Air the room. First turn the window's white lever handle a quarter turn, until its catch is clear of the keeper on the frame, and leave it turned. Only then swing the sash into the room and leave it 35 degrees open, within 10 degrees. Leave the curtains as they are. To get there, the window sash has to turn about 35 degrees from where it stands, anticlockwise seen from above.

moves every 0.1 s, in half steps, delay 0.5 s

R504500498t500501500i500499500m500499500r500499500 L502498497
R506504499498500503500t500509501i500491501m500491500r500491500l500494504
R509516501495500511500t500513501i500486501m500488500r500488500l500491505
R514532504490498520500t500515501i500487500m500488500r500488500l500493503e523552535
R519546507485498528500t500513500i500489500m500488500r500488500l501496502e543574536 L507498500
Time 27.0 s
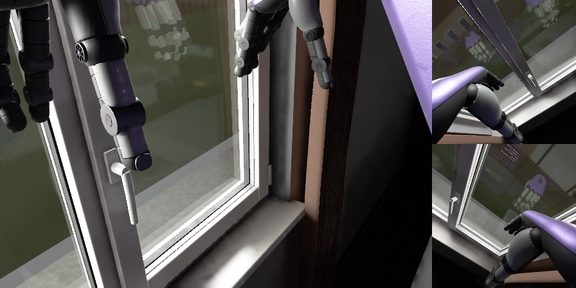C527 R532555440500600500422500562168t526481716i537682718m507683719r478684713l451681680e683506417 L460538340500600500578500438168t526519716i537318718m507317719r478316713l451319680e434496213

R518554509482498533500t500513500i500488500m500488500r500488500l501491504e552590534
R516558505480498532500t500512500i500488500m500488500r500488500l500489505e549598535
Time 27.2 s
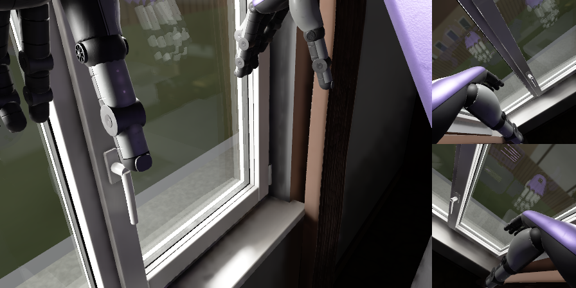C527 R532555440499600500422500562168t526485717i537679719m507680719r478681713l451679681e684506417 L460538340500600500578500438168t526519716i537318718m507317719r478316713l451319680e434496213

R513556501480500528500t500513500i500488500m500488500r500488500l500489504e536588529
R510548499484502523500t500512500i500488500m500488500r500488500l500491502e524566517
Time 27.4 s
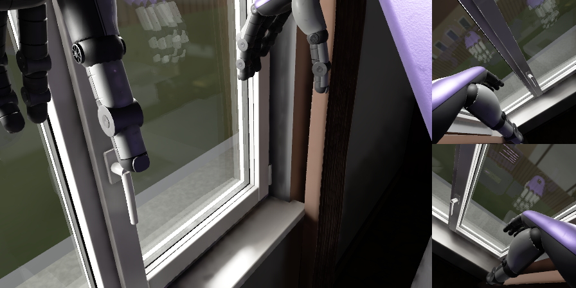C527 R533559440493600497422496562148t526495718i537668719m507671719r478672713l451673684e689513420 L460538340500600500578500438168t526519716i537318718m507317719r478316713l451319680e434497213

R512544500484502518500t500510500i500488500m500488500r500488500l500488501e513564520
R514536499487502513500t500510500i500488500m500488500r500488500l500488500e502554520
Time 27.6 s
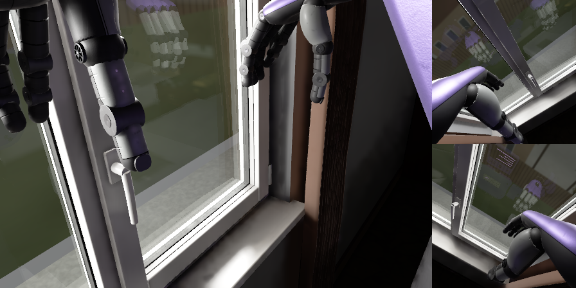C527 R533565441480598490422490561132t526504718i537661719m507663719r478664713l452667687e697525423 L461538340500600500578500438168t526519716i537318718m507317719r478316713l451319680e434497213

R515528502489502507500t500509500i500488500m500488500r500488500l500489500e497528512
R516526501491502504500t500509500i500488500m500488500r500488500l500489500e500492496
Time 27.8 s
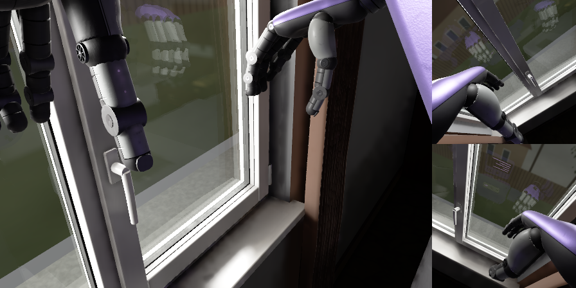C527 R533571441469593483423485562117t526511718i537653719m507656719r478656713l452658690e705540427 L461538340500600500578500438168t526519716i537318718m507317719r478316713l451319680e434496213

R513524498492502505500t500509500i500488500m500488500r500488500l500489500e505478489
R513524498494502506500t500509500i500495500m500488500r500489500l500489500
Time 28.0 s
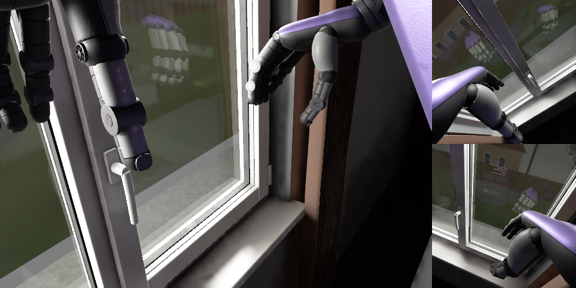C527 R533575440460589477424483563101t526519718i537644719m507648719r478648713l452651691e708552430 L460538340500600500578500438168t526519716i537318718m507317719r478316713l451319680e434497213

R511530497491502506500t500509500i500495500m500495500r500495500l500496500e496518510
R505534496488502509500t500499500i500498500m500500499r500497500l500497500e490528517
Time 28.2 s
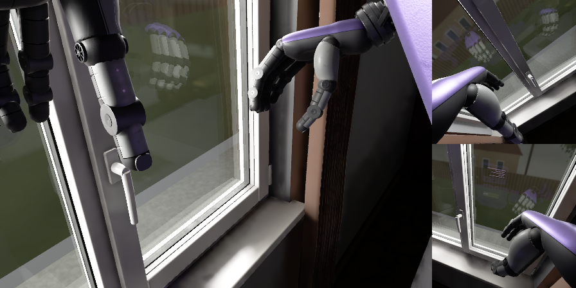C527 R532579440456586473425482564088t526525718i537637719m507640719r478640713l452643691e709562432 L461538340500600500578500438168t526519716i537318718m507317719r478316713l451319680e434497213

R498536492485502509500t500508499i500492499m500498499
R496536488485502509500t500503500i500499500m500498500
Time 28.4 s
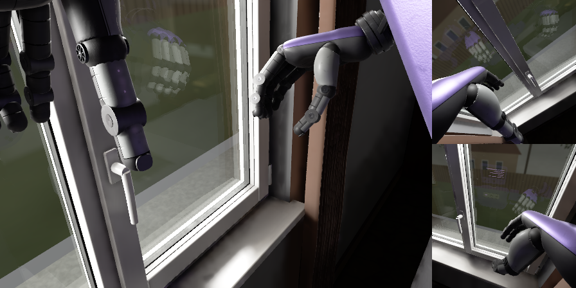C527 R532581439454583470426482564074t526530718i537629719m507632719r478632713l452635691e712562430 L460538340500600499578500438168t526519716i537318718m507317719r478316713l451319680e434497213

R490544482479502511500t501510499i500496499m500498500
R484554476474504512500t500499501i500503501m500500501
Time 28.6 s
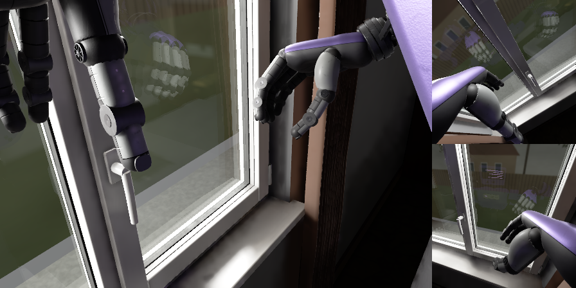C527 R532583439451581467427481565064t526536718i537626719m507626719r478626713l452630691e715561426 L461538340500600500578500438168t526519716i537318718m507317719r478316713l451319680e434496213

R475558473469506509500
R467554466465506507500
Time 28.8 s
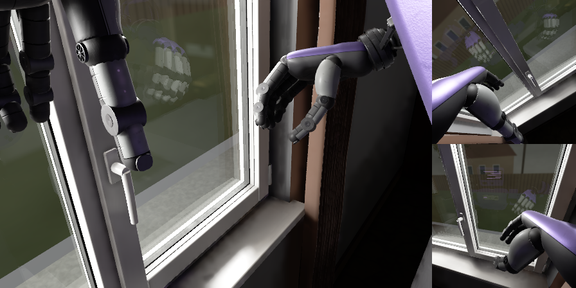C527 R531587439447576463428482567063t526536717i537623719m507627719r478626713l452629691e717560424 L461538340500600500578500438168t526519716i537318718m507317719r478316713l451319680e434496213

R458548458465508500500t500499500i500501500m500499500
R451540453465508495500
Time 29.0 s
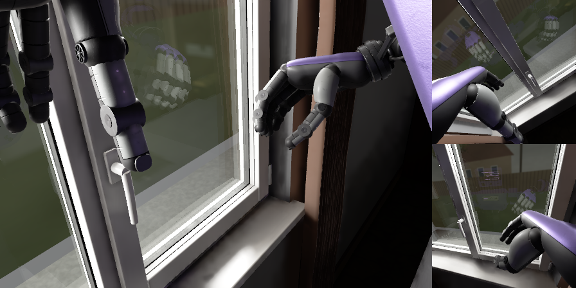C527 R530591437443571458429484568056t527541717i537622719m507625719r478626713l452629691e718560423 L460538340500600500578500438168t526519716i537318718m507317719r478316713l451319680e434496213

R453528457472508492500
R459518460477508491500
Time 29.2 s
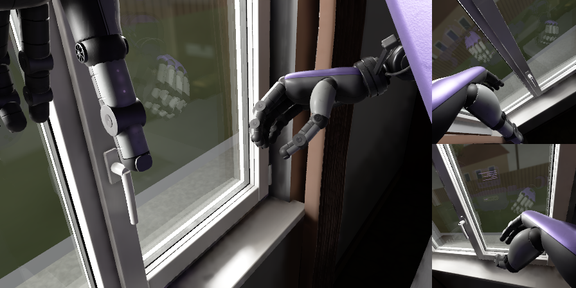C527 R526597434440563451431489571057t527541718i537623720m507625719r478625713l452629691e718561424 L461538340500600500578500438168t526519716i537318718m507317719r478316713l451319680e434496213

R461510464480510490500
R461506464482510491500e398660574
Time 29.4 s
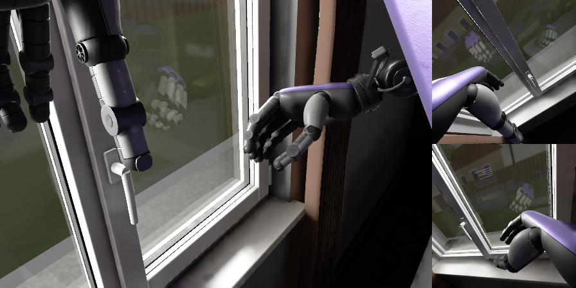C527 R523601431438556445432496573058t526540718i537624720m507625719r478625713l452629691e716563426 L460538340500600500578500438168t526519716i537318718m507317719r478316713l451319680e434496213

R457504464485508491500e384650570
R455500463485506491500e370636563
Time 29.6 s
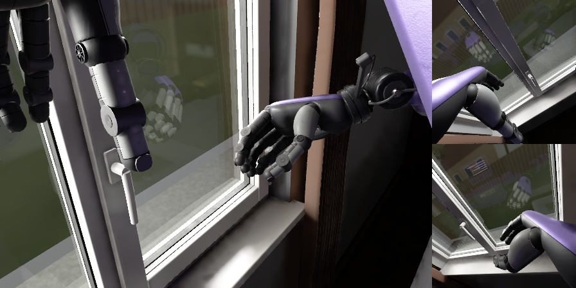C527 R517604426438550440434508575058t526540718i537624720m507624719r478625713l452629691e711567432 L460538340500600500578500438168t526519716i537318718m507317719r478316713l451319680e434496213

R451498458486506489500e358622558
R447496456487510487500
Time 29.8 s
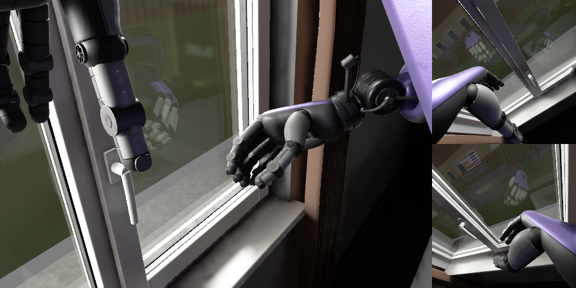C527 R512606422438548438437517576058t526540718i537624720m507624719r478625713l452629691e706575438 L460538340500600500578500438168t526519716i537318718m507317719r478316713l451319680e434496213

R445494452488510485500
R442490450491512485500
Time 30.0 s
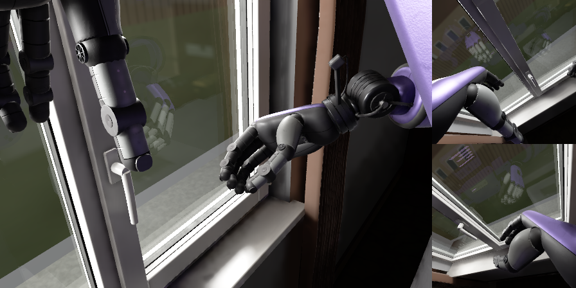C527 R507607417437546437442527577058t526540718i537624720m507624719r478625713l452629691e694593446 L461538340500600500578500438168t526519716i537318718m507317719r478316713l451319680e434497213

R437488450493516484500
R436484447497520486500
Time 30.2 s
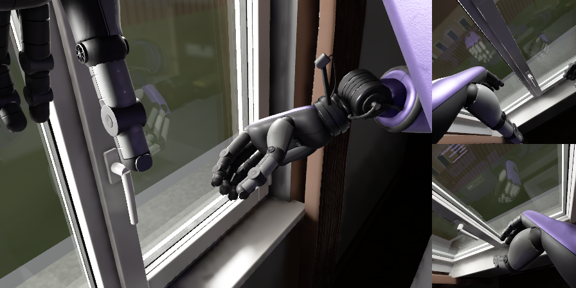C527 R501607414437545436446534577058t526540718i537624720m507624719r478625713l452629691e683604452 L460538340500600500578500438168t526519716i537318718m507317719r478316713l451319680e434496213

R438482448503522488500
R441482447507524488500
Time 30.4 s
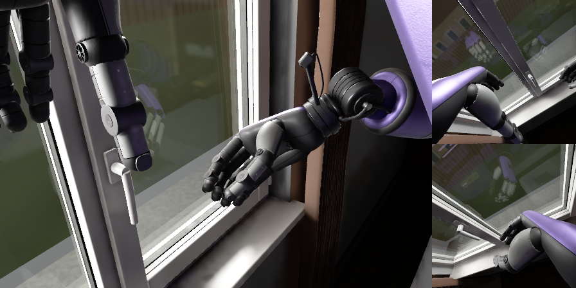C527 R497607410437545437451539578058t526540718i537624720m507624719r478625713l452629691e675608454 L461538340500600500578500438168t526519716i537318718m507317719r478316713l451319680e434496213

R447484453513528490500
R453486457519528493500
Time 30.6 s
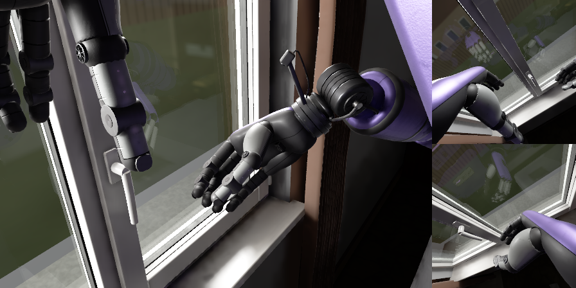C527 R491607406436547439458545579058t526540718i537624720m507624719r478625713l452629691e660613458 L460538340500600500578500438168t526519716i537318718m507317719r478316713l451319680e434496213

R462486463521528496500e362450483
R471488468522528499500e386428479
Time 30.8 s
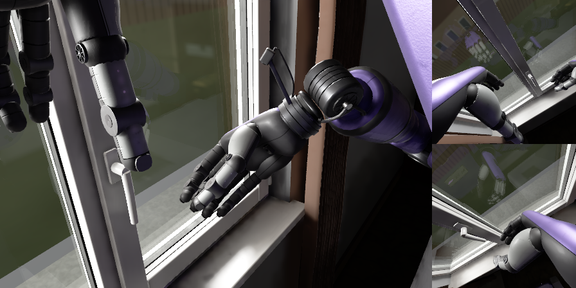C527 R482606400433550446470548582058t526540718i537624720m507624719r478625713l452629691e632614462 L460538340500600500578500438168t526519716i537318718m507317719r478316713l451319680e434496213

R476492474523526500500e408422481
R480494479524526503500e417422475
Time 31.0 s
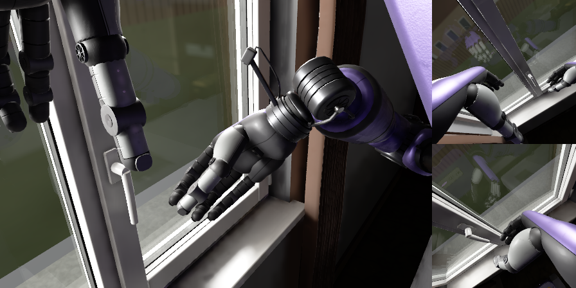C527 R476605397429555456481546587058t526540718i537624720m507624719r478625713l452629691e614611462 L460538340500600500578500438168t526519716i537318718m507317719r478316713l451319680e434496213

R487500483522522502500e433430475
R490496487518518502500e455424482
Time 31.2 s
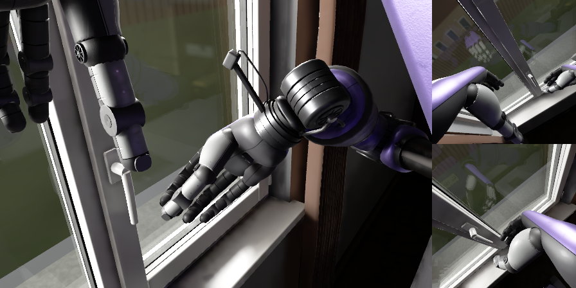C527 R472604394426559468492539592058t526540718i537624720m507624719r478625713l452629691e598605460 L460538340500600499578500438168t526519716i537318718m507317719r478316713l451319680e434496213

R493500489513514501500e472408480
R496500491513514501500e479394477
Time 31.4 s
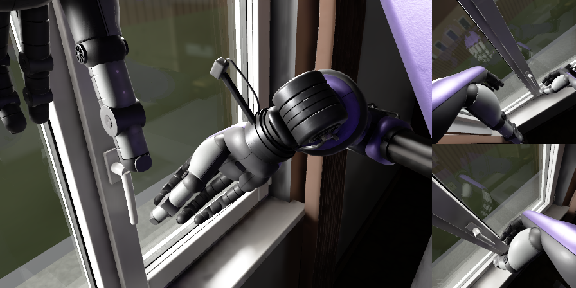C527 R469603393422560482502531595058t526540718i537624720m507624719r478625713l452629691e588595458 L460538340500600500578500438168t526519716i537318718m507317719r478316713l451319680e434496213

R496498491515514502500e478380468
R499504490514516499500e471382456
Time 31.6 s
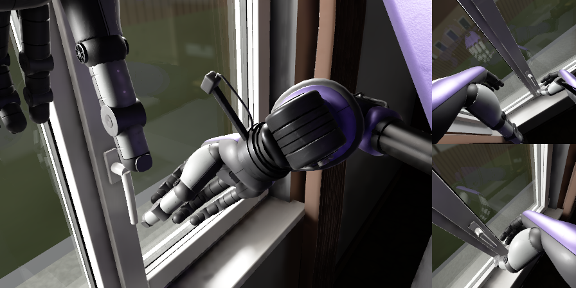C527 R467604392420560495510523597058t526540718i537624720m507624719r478625713l452629691e579587455 L460538340500600500578500438168t526519716i537318718m507317719r478316713l451319680e434496213

R497500493516516501500e467386447
R499500494514516499500e465394439
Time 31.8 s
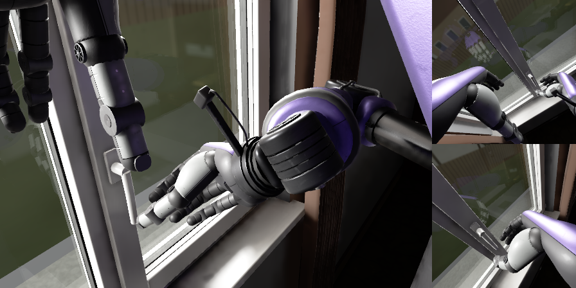C527 R466604392419558503516517597058t526540718i537624720m507624719r478625713l452629691e575576452 L460539340500600499578500438168t526519716i537318718m507317719r478316713l451319680e434497213

R500500496511514497500e470420446
R500500496507510497500e479448459
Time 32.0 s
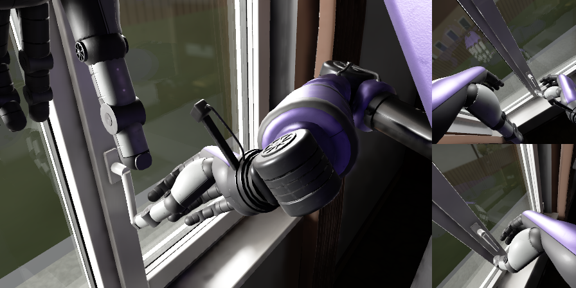C527 R465604392418556509520513597058t526540718i537624720m507624719r478625713l452629691e573570450 L460538340500600499578500438168t526519716i537318718m507317719r478316713l451319680e434496213

R502500497502506497500
R504500498500502496500
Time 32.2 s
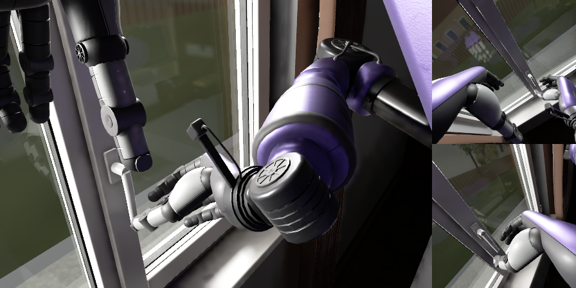C527 R464604392417552520527506596058t526540718i537624720m507624719r478625713l452629691e567550442 L460538340500600499578500438168t526519716i537318718m507317719r478316713l451319680e434496213

hold
R502498497
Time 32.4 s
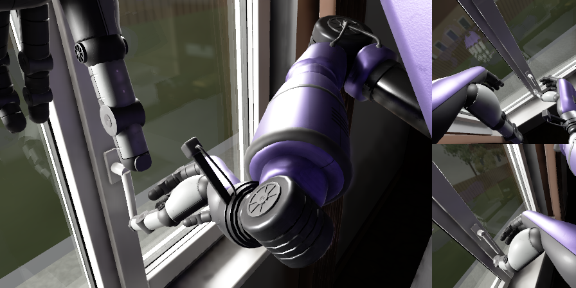C527 R464605392417549527532502595058t526540718i537624720m507624719r478625713l452629691e563540435 L460538340500600499578500438168t526519716i537318718m507317719r478316713l451319680e434496213

hold
hold
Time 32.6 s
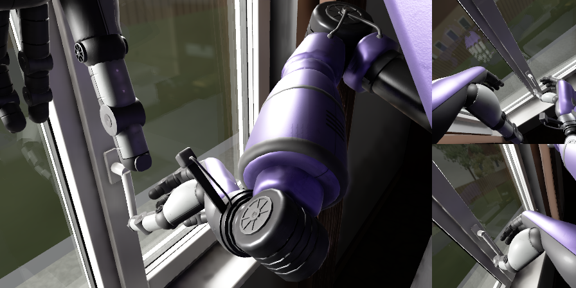C527 R464605392418548530534500594058t526540718i537624720m507624719r478625713l452629691e562536432 L460538340500600500578500438168t526519716i537318718m507317719r478316713l451319680e434496213

Re502504504
R503498495
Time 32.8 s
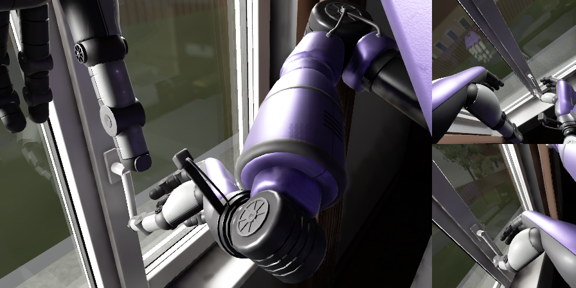C527 R464605392418550530534500594058t526540718i537624720m507624719r478625713l452629691e562536432 L460538340500600500578500438168t526519716i537318718m507317719r478316713l451319680e434496213

R504496493
hold
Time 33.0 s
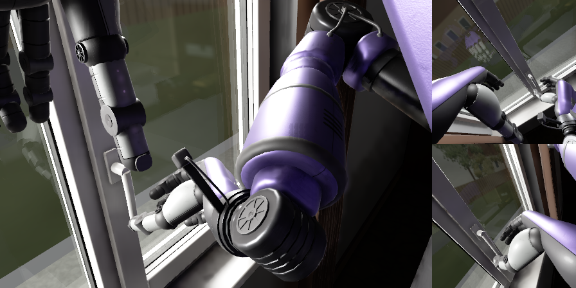C527 R464605392419550530534500594058t526540718i537624720m507624719r478625713l452629691e562536432 L460538340500600500578500438168t526519716i537318718m507317719r478316713l451319680e434496213

hold
R501500498t500502500i500498500m500499500r500499500
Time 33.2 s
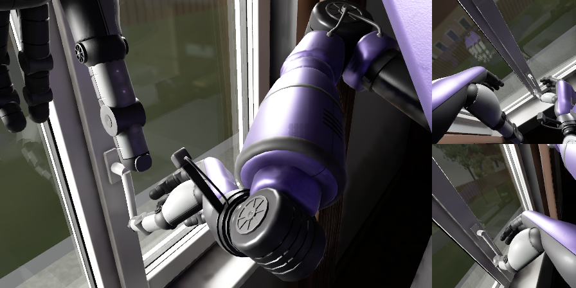C527 R464605392419550530534500594058t526540718i537624720m507624719r478625713l452629691e562536432 L460538340500600500578500438168t526519716i537318718m507317719r478316713l451319680e434496213

R492506502t500506500i500494500m500495500r500495500l500495500e504492498
R481512505i500494500m500495500e501474484
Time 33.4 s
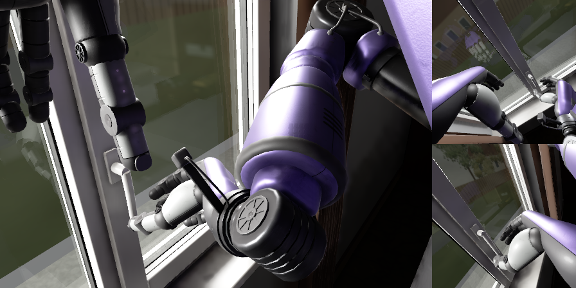C527 R464605392419550529534500594058t526540718i537624720m507624719r478625713l452629691e562535431 L460538340500600500578500438168t526519716i537318718m507317719r478316713l451319680e434496213

R471516508t500505500i500494500m500495500r500495500l500495500e498470477
R468518511t500504500i500494500m500495500r500495500l500495500e494472475
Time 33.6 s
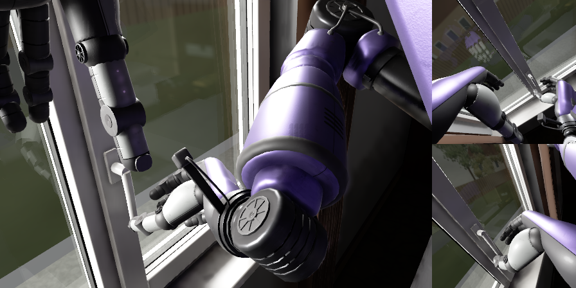C527 R464605392419550529534500594058t526540718i537624720m507624719r478625713l452629691e562535431 L460538340500600500578500438168t526519716i537318718m507317719r478316713l451319680e434496213

R468518511t500504500i500494500m500495500r500495500l500495500e492474474
R472516511t499505500i500494500m500495500r500495500l500495500e492474474
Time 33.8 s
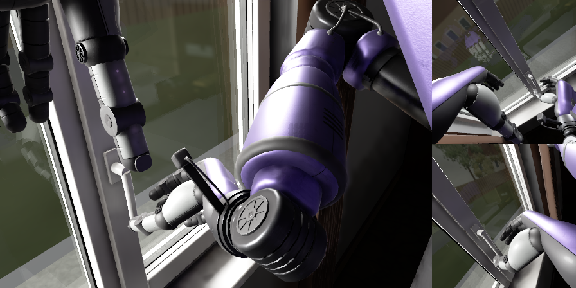C527 R463605392418550529534500594054t527542718i537622720m507622719r478624713l452628691e562534430 L460538340500600500578500438168t526519716i537318718m507317719r478316713l451319680e434496213

R481510507t499505500i500494500m500495500r500495500l500495500e495480481
R490506505t500505500i500494500m500495500r500495500l500495500e497486486
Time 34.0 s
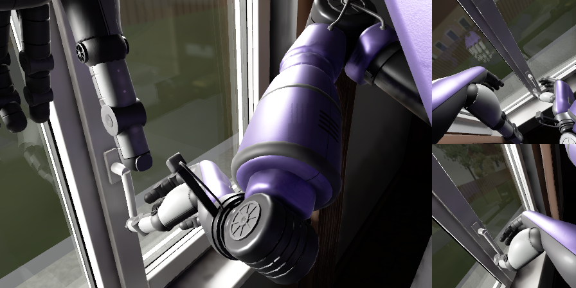C527 R460607393418549530534500594047t527545718i537618720m507619719r478620713l452624691e561530427 L460538340500600500578500438168t526519716i537318718m507317719r478316713l451319680e434496213

R498502503t500505500i500494500m500495500r500495500l500495500e499490490
R501500503t500505500i500494500m500495500r500495500l500495500e499492490
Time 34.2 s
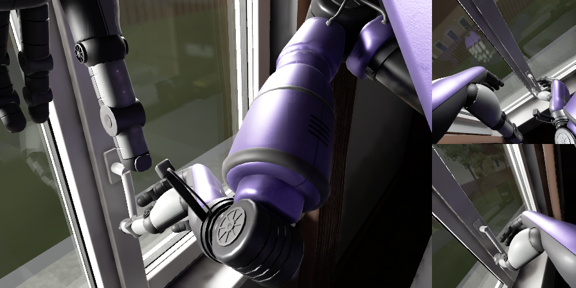C527 R456610395418549530534500594040t527548718i537613720m507615719r478617713l452621691e560526424 L460538340500600500578500438168t526519716i537318718m507317719r478316713l451319680e434496213

R500500500t500505500i500493500m500495500r500495500l500495500e498500496
Rt500505500i500493500m500495500r500495500l500495500
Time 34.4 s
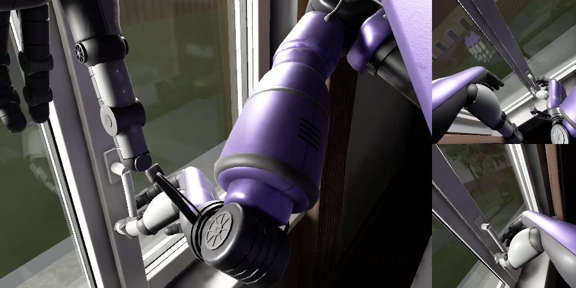C527 R454611396418549529534500594036t526550718i537611720m507613719r478614713l452618691e560524422 L460538340500600500578500438168t526519716i537318718m507317719r478316713l451319680e434496213

R500500500t500505500i500493500m500495500r500495500l500494500
Rt500505500i500493500m500495500r500495500l500494500
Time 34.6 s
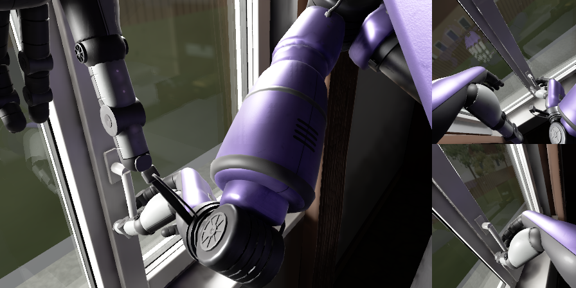C527 R452612397418549530534500594027t526554718i537606720m507609719r478610713l452614691e560520419 L460538340500600500578500438168t526519716i537318718m507317719r478316713l451319680e434496213

R504500505505500496500t500505500i500494500m500495500r500495500l500494500
R507498507510498492500t500505500i500496499m500495500r500495500l500494500
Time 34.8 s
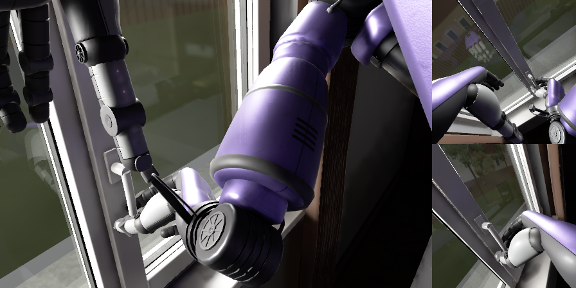C527 R452612397418549529534500594022t526556718i537603720m507606719r478608713l452612691e560519418 L460538340500600500578500438168t526519716i537318718m507317719r478316713l451319680e434496213

R513494513516494489500t500501499m500495499r500495500l500494500
R519492519521492485500m500494500r500495500l500494500e507506511
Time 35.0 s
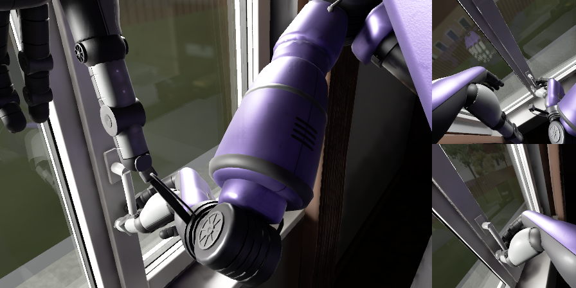C527 R452612397418550529534500594013t527560718i537597720m507602719r478604713l452607691e560518418 L460538340500600500578500438168t526519716i537318718m507317719r478316713l451319680e434496213

R525492525524492480500t499510498i500499500m500499500r500492500l500493500e510502511
R526490530526492476500t500525494i500493498m500499499r500493500
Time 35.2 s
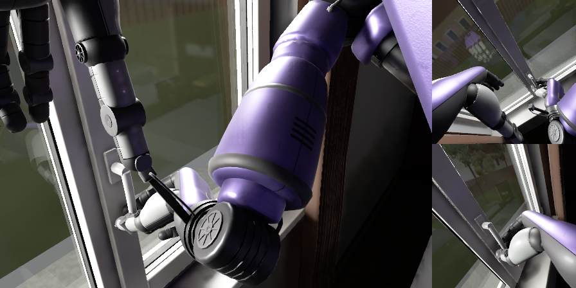C527 R452613398419551530534498594007t527563718i537593720m507599720r478601713l452603691e560518418 L460538340500600500578500438168t526519716i537318718m507317719r478316713l451319680e434496213

R529486532529492476500t499543488i499487495m500496497
R532484536529492476500t499557481i498484493m500493496
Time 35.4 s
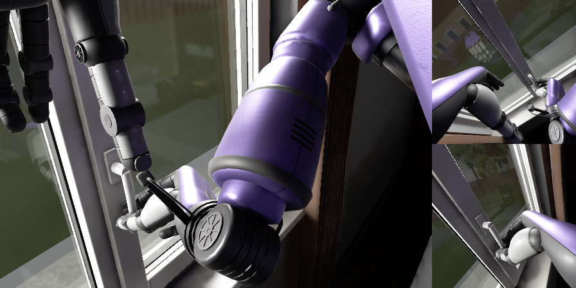C527 R453612399420552531531492595008t527559719i537591719m507596719r478597713l451599691e561516417 L460538340500600500578500438168t526519716i537318718m507317719r478316713l451319680e434496213

R532478539526492476500i499489495
R531472538526492476500
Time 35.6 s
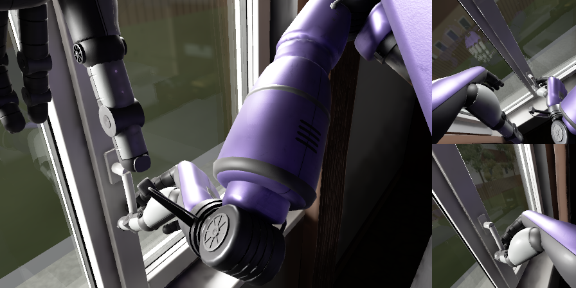C527 R454612401423555532527482595017t530549721i537591719m507593719r478594713l451595691e562515417 L460538340500600500578500438168t526519716i537318718m507317719r478316713l451319680e434496213

R530466535527492475500
R528462531526494474500
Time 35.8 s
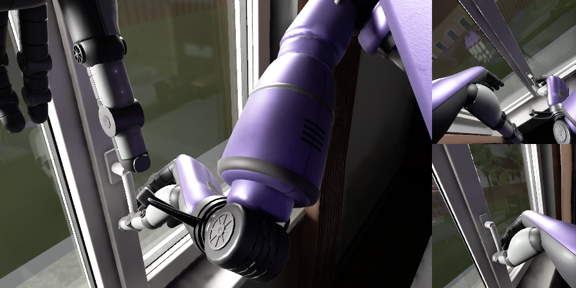C527 R456611403427559535520470593012t532550721i536584717m507592718r478589713l451593691e564512415 L460538339500600500578500438168t526519716i537318718m507317719r478316713l451319680e434496213

R527458528526494474500
R525456525526494474500e532480501
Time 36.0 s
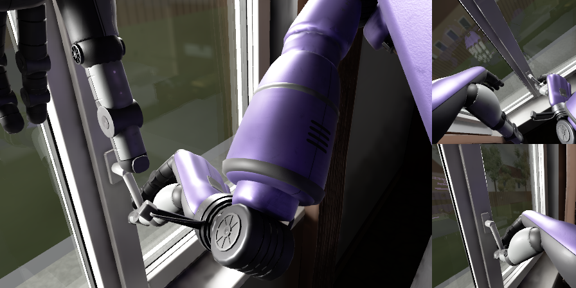C527 R458611406431562538513459590002t530558720i536584717m507588716r478589713l451592691e566508413 L460538340500600500578500438168t526519716i537318718m507317719r478316713l451319680e434496213

R522452521526494474500e532492517
R521448520523494474500e533488511
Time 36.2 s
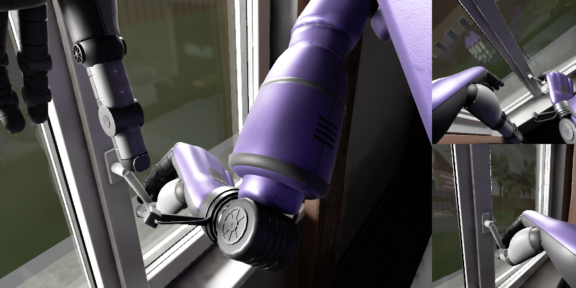C527 R460609408434564541507452587002t530558719i536584717m507589716r478589713l451592691e568506412 L460538340500600500578500438168t526519716i537318718m507317719r478316713l451319680e434496213

R518446516523492474500
R516444512523492474500
